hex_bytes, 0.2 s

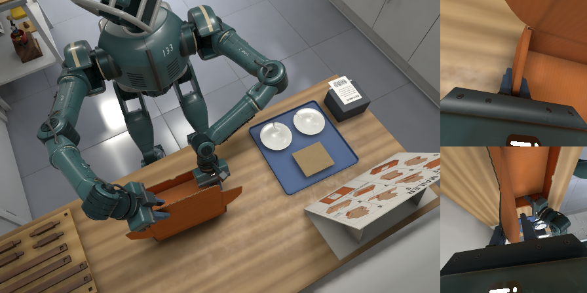R -178 861 259, 45 87 18, -40 2 92, 29. L -40 1098 383, 19 88 -44, -92 0 -40, 9. Base. Camera 1121, -3 89 46, 100 3 0

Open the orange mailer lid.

8067FE7FF800800800FF9800800800800800800EE8800800800
